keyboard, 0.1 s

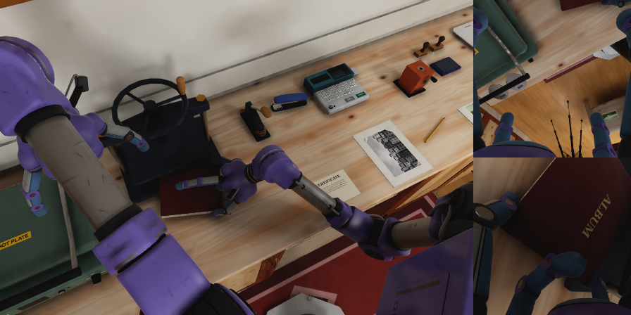R -72 937 420, -64 77 4, -12 -15 98, 155, tips 0 -71 189, 140 0 161, -1 104 181, 26 0 113. L -280 545 279, 0 100 1, 77 0 64, 195, tips 0 110 179, 110 0 179, 0 -110 179, -110 0 179. Camera 979, 0 86 51, 100 0 0

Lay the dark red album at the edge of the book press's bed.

R> k1 x14
